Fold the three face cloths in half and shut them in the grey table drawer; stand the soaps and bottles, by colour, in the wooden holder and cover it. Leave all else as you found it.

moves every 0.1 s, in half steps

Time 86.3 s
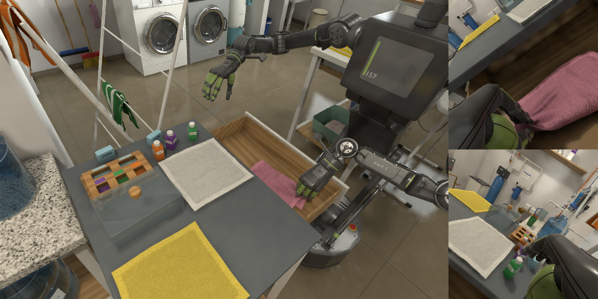C544 R504625450483591463439461431089t515495624i521597627m504599625r487600622l473596606e573608542 L583682390488599505581507558002t515465623i522450626m504445622r488453622l472451609e667631350

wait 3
Lt504472487i497518491m500501500r499497501l499497502
Lt501494498i499493501m500486503r498485502l496486504
Lt500522502i500470502m500473504r498467502l497468502
Lt501533501i500465500m500470502r500462499l501464498
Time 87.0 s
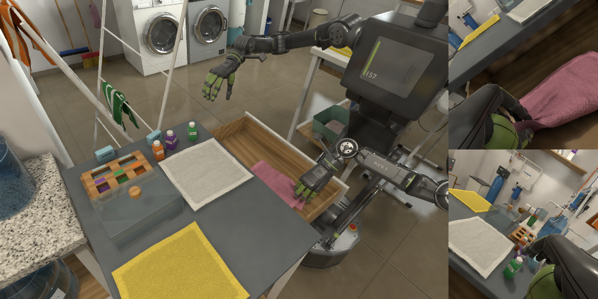C544 R504625450483591463439461431089t515495624i521597627m504599625r487600622l473596606e573608542 L583682390488599505581507558026t515471624i522434628m504427626r485431625l468430613e667631350

Lt500536501i499470498m500479500l503475497
Lt500519499i499482497m500488499r502487498l501486497
Lt500506500i500492499r501494499l502494498
Ll501496499
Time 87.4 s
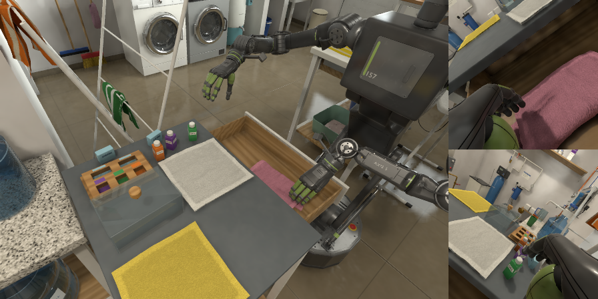C544 R504625450483591463439461431089t515495624i521597627m504599625r487600622l473596606e573608542 L583682390488599505581507558073t515498624i521410625m504410625r487410622l472410609e667631350

hold
Lt500499500
hold
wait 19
L504486502
